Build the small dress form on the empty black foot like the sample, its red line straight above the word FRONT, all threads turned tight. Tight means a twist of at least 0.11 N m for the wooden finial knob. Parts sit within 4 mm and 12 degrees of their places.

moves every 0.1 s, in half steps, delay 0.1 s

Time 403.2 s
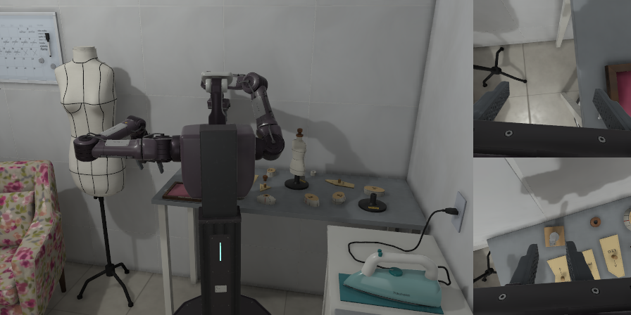C520 R482637764514594531591500459035e521575683 L394688713514592536592501462110e350628624

R510524512
R510540512
R507550505
R504552501
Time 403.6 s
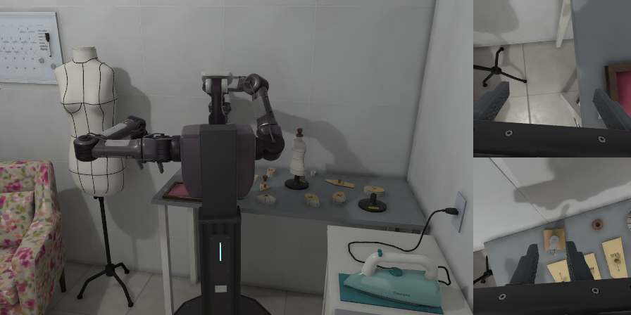C520 R484645766514594531591500459035e524577686 L394688713514592536592501462110e350628624

R503548496
R503536496
R503524496
R503512496
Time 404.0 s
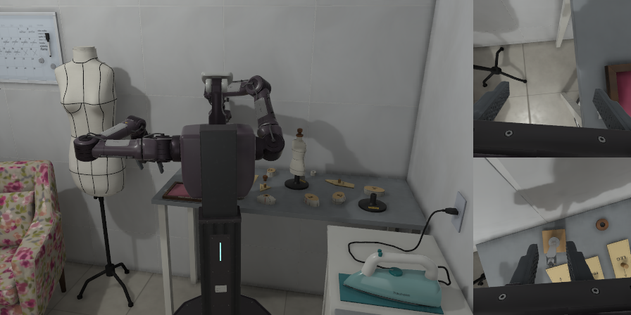C520 R484654766514594531591500459035e526580689 L394688713514592536592501462110e350628624

hold
hold
R502498498500500500465
hold
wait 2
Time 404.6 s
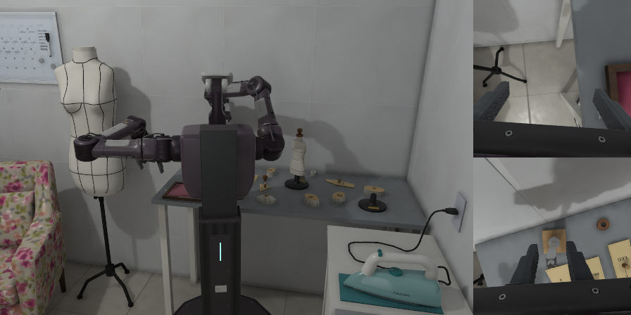C520 R484654766514594531591500459035e526580690 L394688713514592536592501462110e350628624

hold
hold
hold
hold
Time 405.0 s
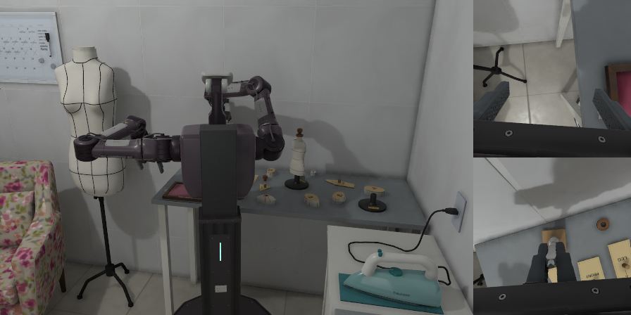C520 R484654766514594531591500459009e526580690 L394688713514592536592501462110e350628624

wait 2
R503484496
R503468496
R503458496e481488484
R501454496
R503450496502502500500
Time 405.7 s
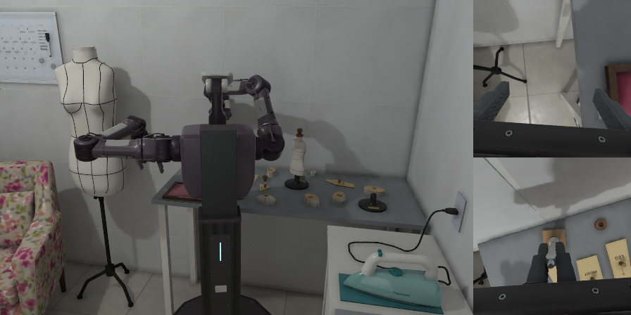C520 R484648766514594531591500459009e524577686 L394688713514592536592501462110e350628624

R509450494
R528456479500506498500
R551462467502510498500
R574468455502512500500
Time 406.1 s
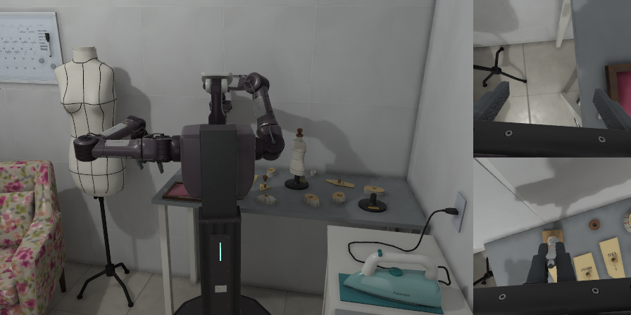C520 R487638763516594531590500456009e527572681 L394688713514592536592501462110e350629624

R589474449502514500500
R595478451500516498500
R594480453500516498500e563482465
R592480456500516500500e555480453
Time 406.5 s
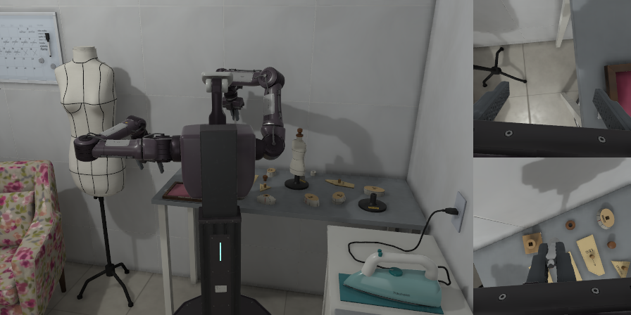C520 R504633754519593531585500447009e541568676 L394688713513592536592501462110e350629624

R594480456498516502500e548482448
R589482458496514501500e547488456
R582486464498512502500e545496466
R562492473498508502500
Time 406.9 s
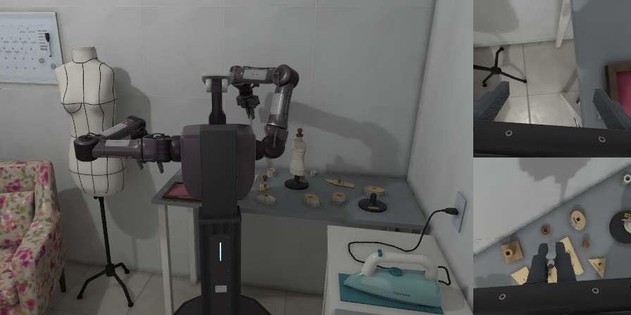C520 R526628744522594527578500437009e557564663 L394688713514592536592501462110e350628624

R540496481498504500500
R520498490
hold
hold
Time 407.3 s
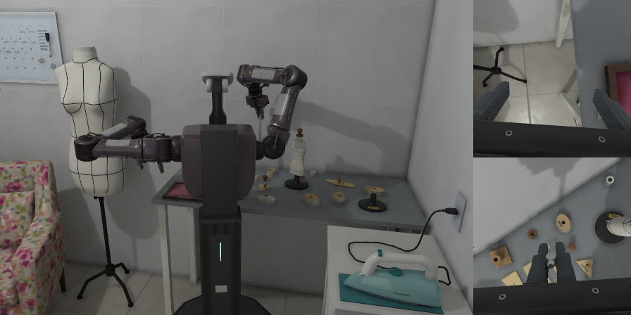C520 R534628741523594526576500435009e560565660 L394688713514592536592501462110e350629624

hold
hold
R502494498 L502492498
R502484498e497486504 L502484498e499486504
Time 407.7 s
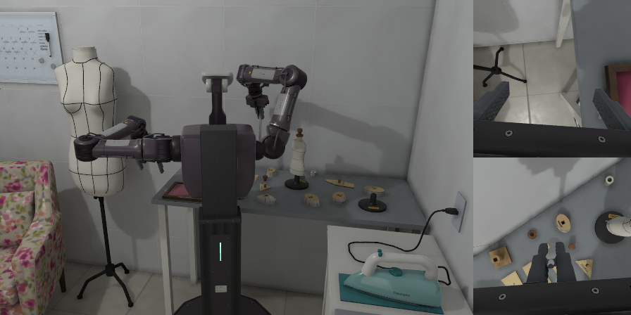C520 R533627741523594526576500435009e560564660 L394688713513592536592501462110e350629624

R500474498e499472504 L502474498e499472504
R501466496e501464504 L502464498e499464504
R503458496e499460504 L503456496e499462504
R504450499e496456501 L503450496e499460504
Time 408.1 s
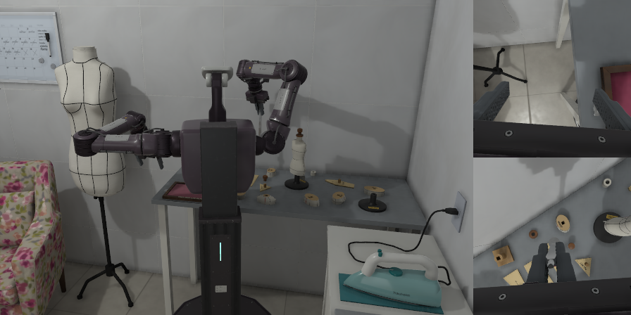C520 R533620741523594526576500435009e560557660 L394680713514592536592501462110e350621624

R502446498e492456500 L500446498e499458506
R501452496e496458501 L500452500e499460506
R503454496e498458502 L502456498e499460506
R504456499e497458504 L502454498e499458504
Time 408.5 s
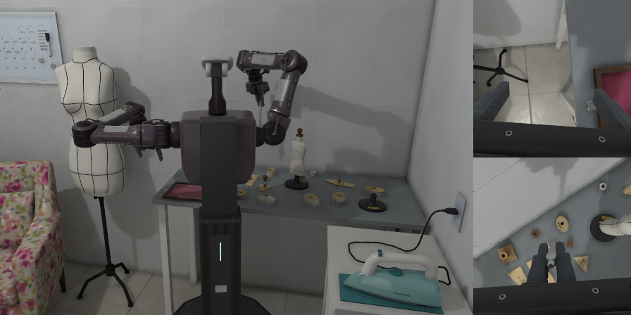C520 R533609741523594526576500435009e559547660 L394669713514592536592501462110e350612624

R502458498e497458504 L503456496e499458504
R502458498e497460504 L502456498e499460504
R503460496e499462504 L502460498e499462504
R503462496e499462504 L502462498e499462504
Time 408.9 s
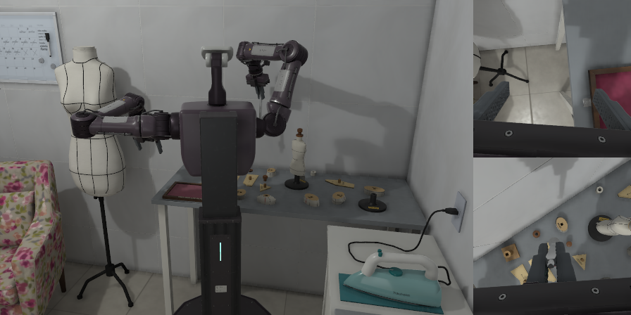C520 R533600741523594526576500435009e559538660 L394660713514592536592501462110e350602624

R502460498e497460504 L502458498e499462504
R502458498e497460504 L502456498e499460504
R503460496e499460504 L502460498e499460504
R503458496e498460502 L501460496e499460504
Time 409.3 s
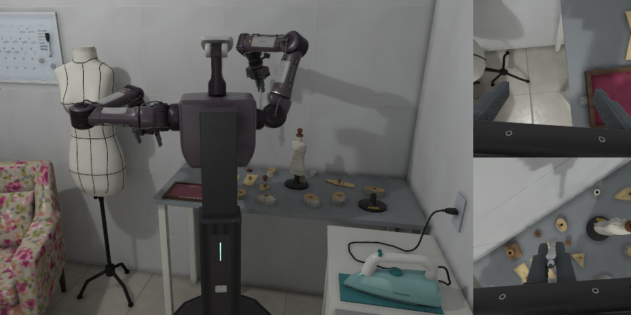C520 R533592741523594526576500435009e559531660 L394652713514592536592501462110e350595624

R502458498e497460504 L502456498e499462504
R502460498e499460504 L503460496e499462504
R503458496e497460504 L502458498e499460504
R503458496e498460502 L502458498e499460504
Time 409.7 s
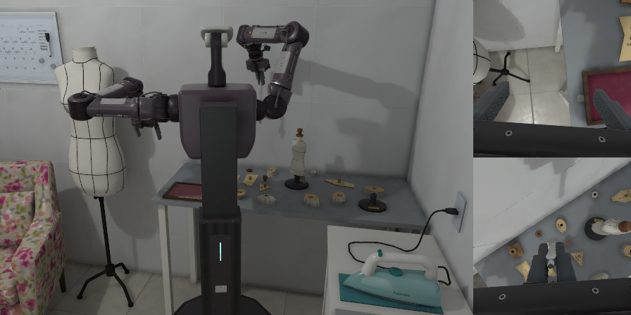C520 R533582741523594526576500435009e559520660 L394642713513592536592501462110e350584624

R503458496e497460504 L503458496e499462504
R503460496e499460504 L503460496e499462504
R502466498e501462506 L502464498e499460504
R502476498e503466507 L502474498e499464504
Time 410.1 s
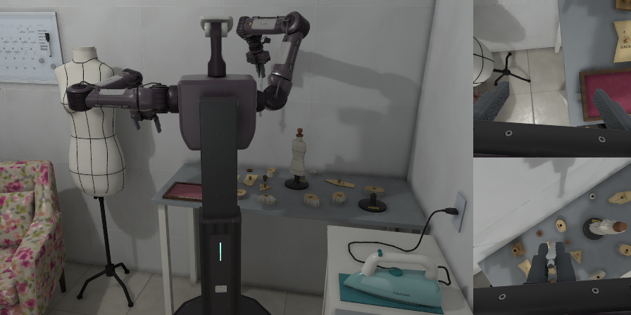C520 R533574741523594526576500435009e559513660 L394635713514592536592501462110e350577624

R503486496e501480504 L502484498e499480504
L500492498
hold
R502496498
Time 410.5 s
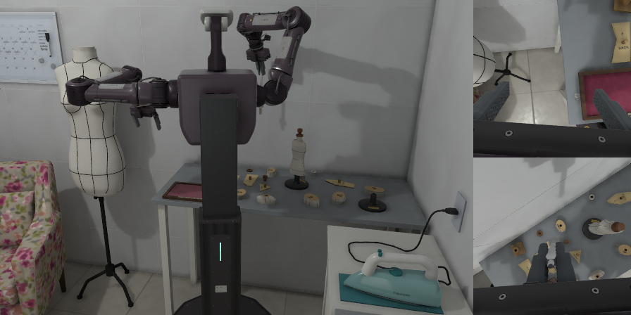C520 R533572741523594526576500435009e560508660 L394632713514592536592501462110e350572624

hold
hold
B500500498
B498500490
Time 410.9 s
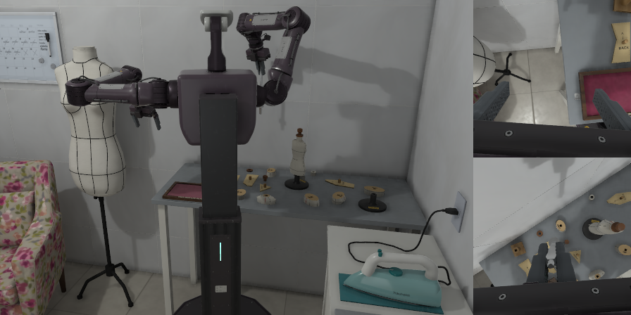C520 R533571741523594526576500435009e560508660 L394632713514592536592501461110e350572624

B494500476
B490500462
B487501450
B485501440
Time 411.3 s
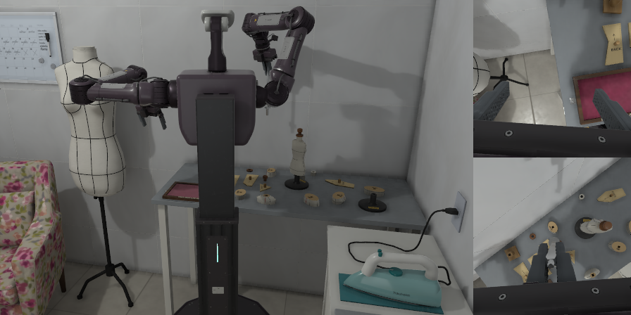C520 R547572731526594523568499427009e564508647 L405632718517592534588501452110e351572634

B484501433
B483501430
B483501430
B484501434
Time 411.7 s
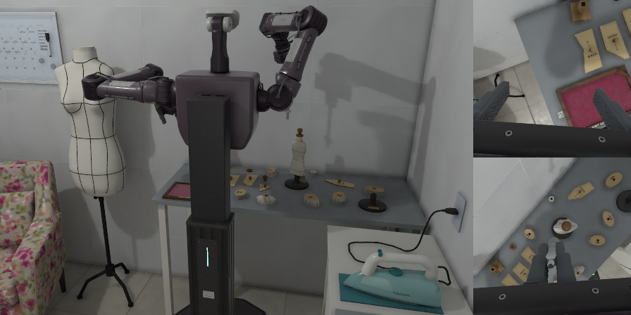C520 R569571707530594517551500414009e569508622 L428632725524592530575501434110e358572654

R501498496 B485501440
B488501450
B491501462
B494500475
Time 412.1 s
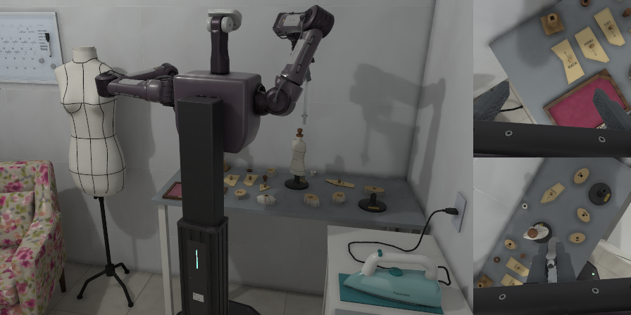C520 R582571686532594513537500407009e568508602 L446632726528592526564502423110e365572668

L500500500 B497500489
hold
hold
hold
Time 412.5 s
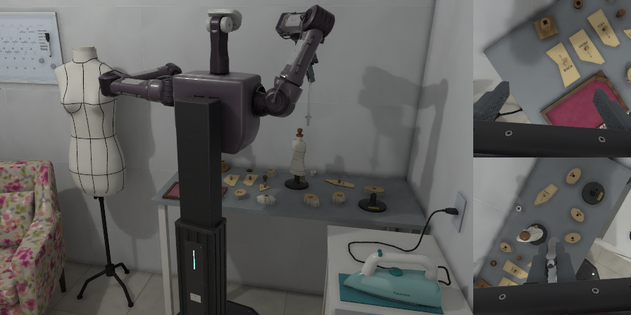C520 R584571684532594512535500406009e568508600 L448632726529592525562501422110e366572669

hold
hold
hold
hold
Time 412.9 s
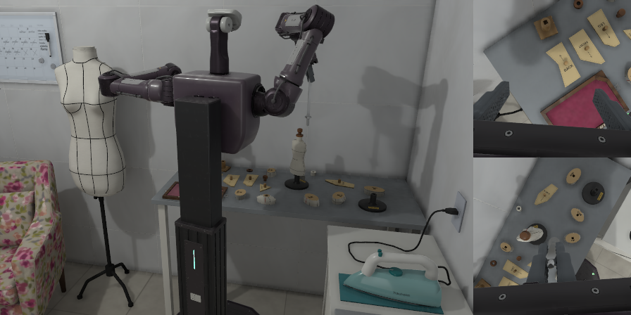C520 R583571683532594512535500406009e568508600 L448632726529592525562501422110e366572669

hold
R515494495
R532490494
R553502500500504502500
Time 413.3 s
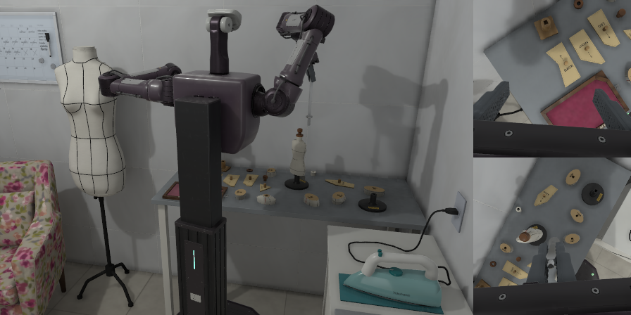C520 R587570683532594512535500406009e568508600 L448632726529592525562501422110e366572669

R570522507500510502500
R579542511500512502500
R580558509500514502500
R575568502502516502500
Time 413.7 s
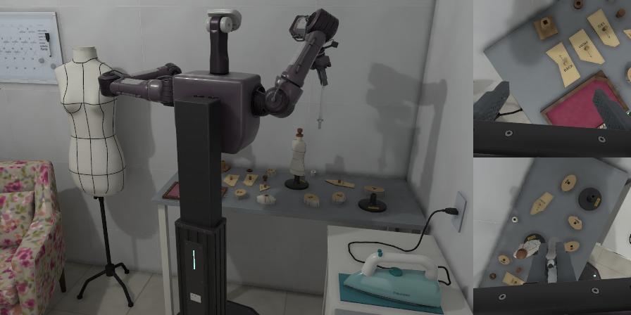C520 R603579686531595508526499404009e575513605 L448632726529592525562501422110e366572669

R571570493502516502500e550540517
R566572484500516502500e552544514
R563574477500518502500e551546510
R560576471502518500500e551548501
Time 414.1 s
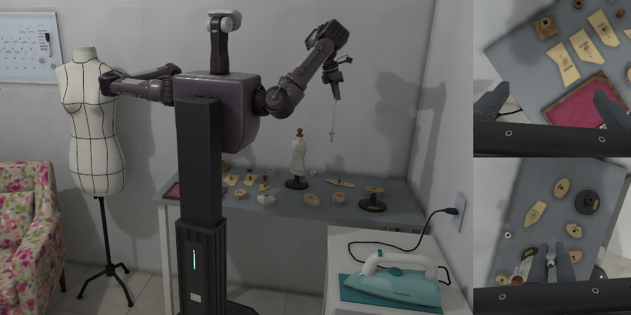C520 R618596683530595504514500401009e586522607 L448632726529592525562501422110e366572669

R558576464500518500500e548548495
R555576457500518500500e545548490
R554572453500518498500e542548483
R551572446500516498500e539550479
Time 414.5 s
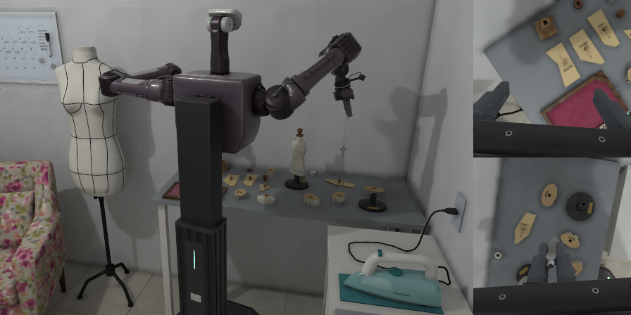C520 R629611676531595500501500400009e594530604 L448632726529592525562501422110e366572669

R549568444500516498500e535550476
R548566440500516498500e532550471
R547564435501516496500e528548469
R542556437499514496500e524546468
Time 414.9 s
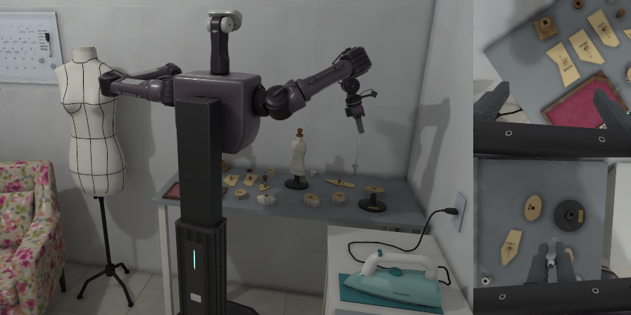C520 R642629662532594496487500401009e604544595 L448632726529592525562501422110e366572669

R537546442498512498500e520540471
R530532457500508498500e512530478
R522518471500504498500e508524487
R509506485
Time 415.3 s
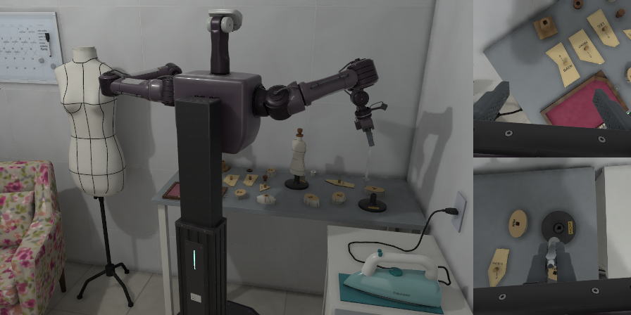C520 R649637652534594493481500402009e607552589 L448632726529592525562501422110e366572669

R501500496500502500500
R498496500
hold
hold
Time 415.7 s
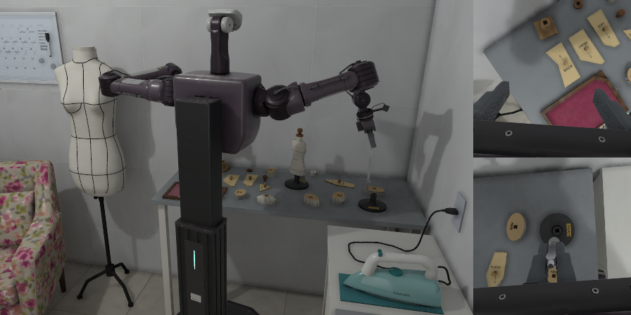C520 R650637652533594493480500402009e607552589 L448632726529592525562501422110e366572669

hold
R496498497
R496496499
R496496499
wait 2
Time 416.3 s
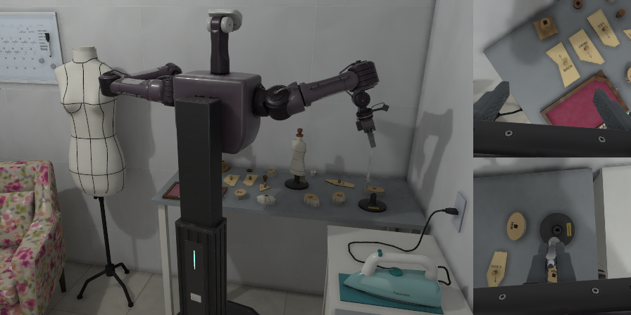C520 R649637652533594493480500402009e607552588 L448632726529592525562501422110e366572669

hold
R512498490e504512501
R524500482500502498500e505518493
R526502478e506520491
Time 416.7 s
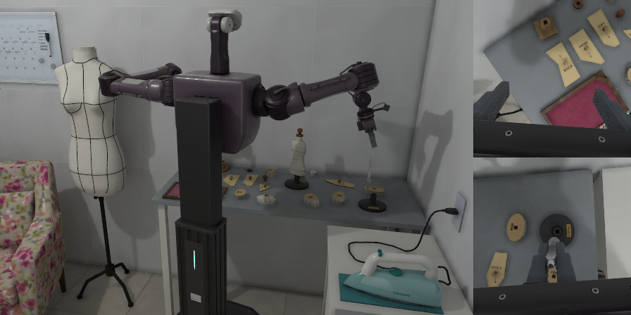C520 R652637651534594493479500402009e608554587 L448632726529592525562501422110e366572669

R524504482e507522497
R519510487e506520501
R510516490e504516501
R503520494e504514503
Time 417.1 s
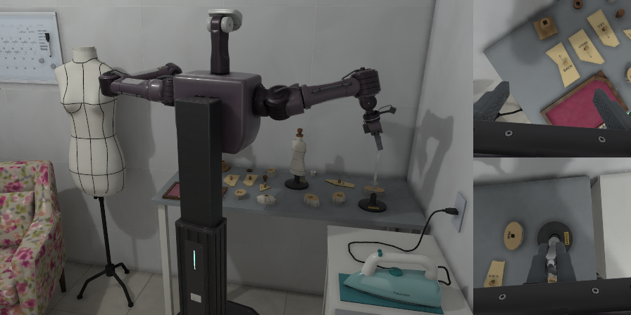C520 R656640648534594493479500402009e609559585 L448632726529592525562501422110e366572669

R498522498e503514505
R498520498
R498522498
R498528498
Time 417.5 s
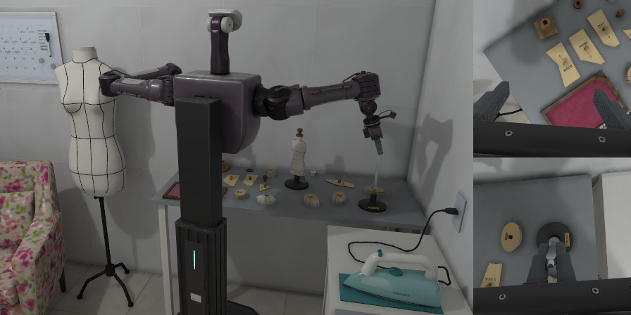C520 R657644648534594493479500402009e610561585 L448632726529592525562501422110e366572669

R498530498e504520509
R498526498
R498518498500500500523
R498508498
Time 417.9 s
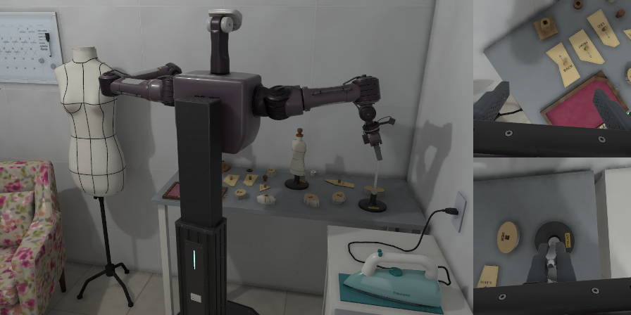C520 R657651648534594493479500402009e610564586 L448632726529592525562501422110e366572669

R498502498
hold
hold
hold
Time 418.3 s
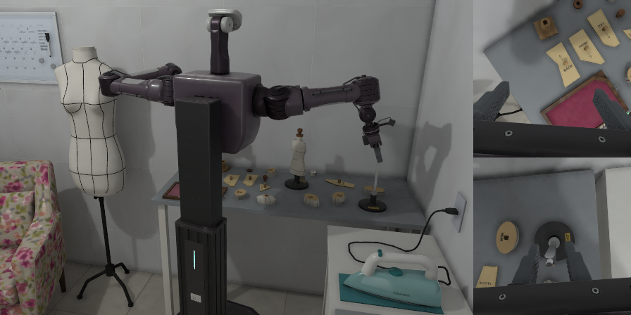C520 R657652647534594493479500402032e610565586 L448632726529592525562501422110e366572669

hold
hold
hold
R486488501
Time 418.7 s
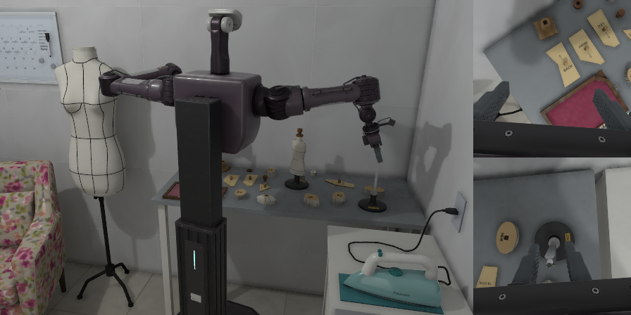C520 R657652647534594493479500402032e610564586 L448632726529592525562501422110e366572669

R473478503
R458470504501504504500
R449474503502508509540
R442496497503512515540
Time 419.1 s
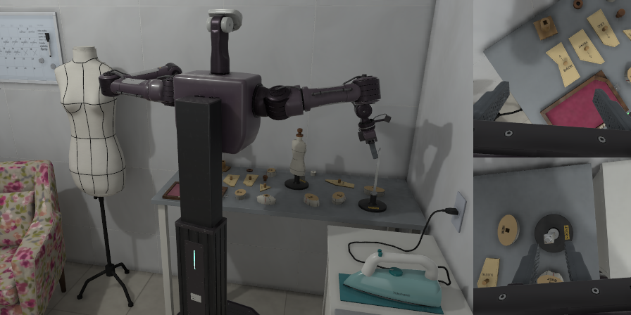C520 R648646649531595493476501403032e610564585 L448632726529592525562501422110e366572669

R437526486504516521540
R437552478507522520540
R438566474505528515540
R440570471503528507531
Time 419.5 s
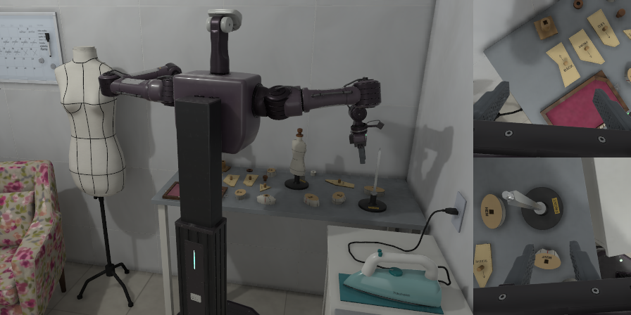C520 R635657645517598493460500408059e610567581 L448632726529592525562501422110e366572669

R446564472498524498500e501510504
R459548480497518495500e502502513
R474528489499510496500e502504513
R485514493498504498500e501500506
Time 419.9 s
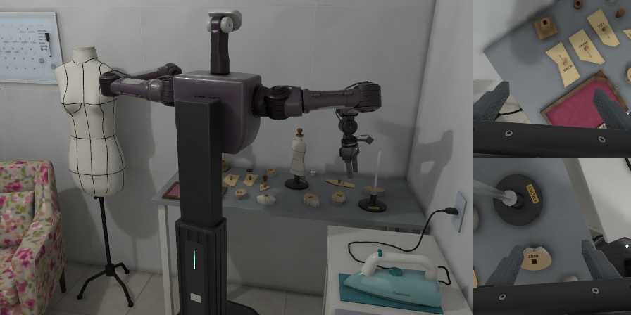C520 R626668641518598489448500415076e611569582 L448632726529592525562501422110e366572669

hold
hold
hold
hold
hold
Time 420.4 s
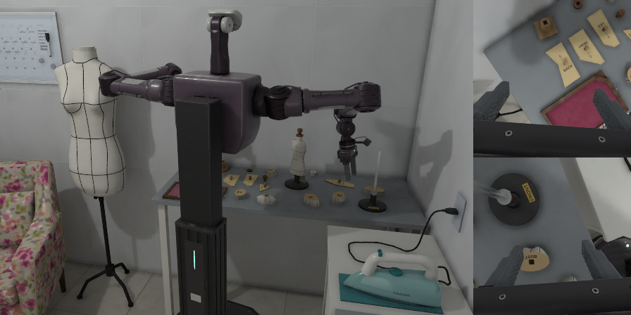C520 R625668641518598489447500415076e611569582 L448632726529592525562501422110e366572669

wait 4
B503498505
B510492519
B521483537
R506504503 B529477551
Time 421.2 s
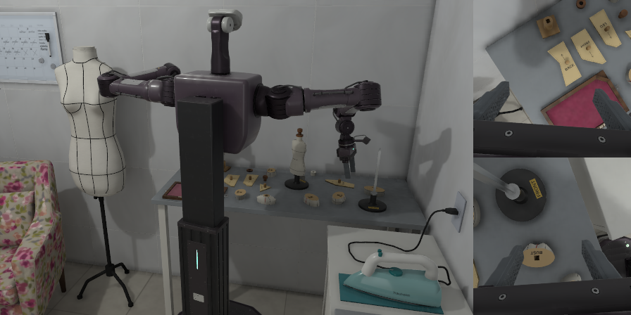C520 R626667651519598490452501412076e616569592 L444632726528592527567501426110e367572665

B533475557
B532476554
B527479545
B517487530
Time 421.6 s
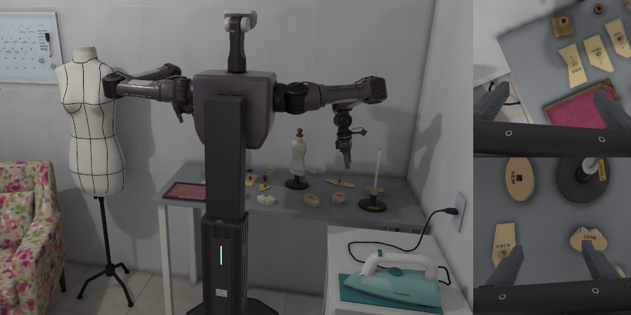C520 R634669685520598492467499405076e631569624 L442632729522593530578502437110e373572655

hold
hold
hold
hold
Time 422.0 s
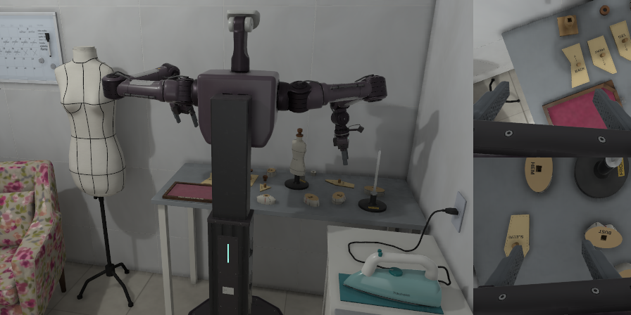C520 R632668687521598494469500405076e632569626 L439632727522592531579502439110e374572652

hold
hold
hold
hold
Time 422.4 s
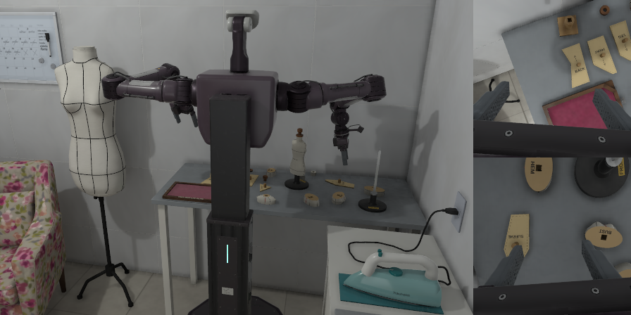C520 R633669688520598493469499405076e632569627 L440632729522593531579501439110e374572653

hold
hold
R513494494500502500500
R534492492
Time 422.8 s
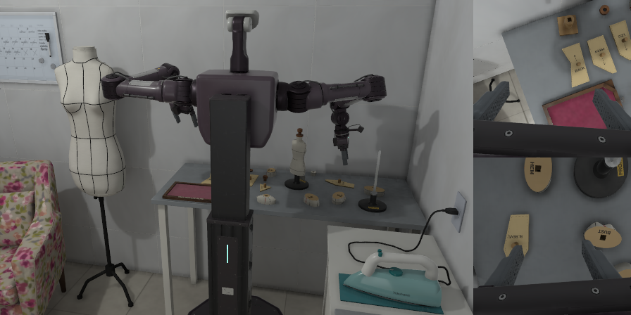C520 R633668687520598493469500405076e632569626 L439632728522592531579501439110e374572653

R557496486502506502500
R577504480502508502500
R588522476502510502500
R588540478503512505500e502520498
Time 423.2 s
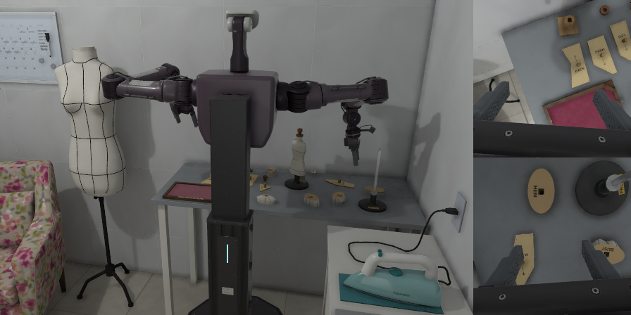C520 R649670683518598493463500407076e633572621 L440632728522592531579501439110e374572653

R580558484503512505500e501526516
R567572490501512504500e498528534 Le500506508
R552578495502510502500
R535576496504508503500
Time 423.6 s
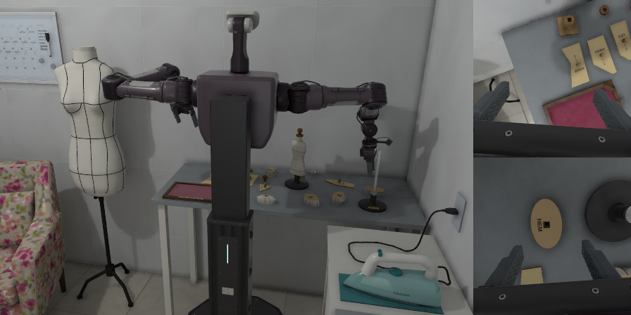C520 R664683681514599492456499410076e633576625 L440632728522592531579502439110e374573653

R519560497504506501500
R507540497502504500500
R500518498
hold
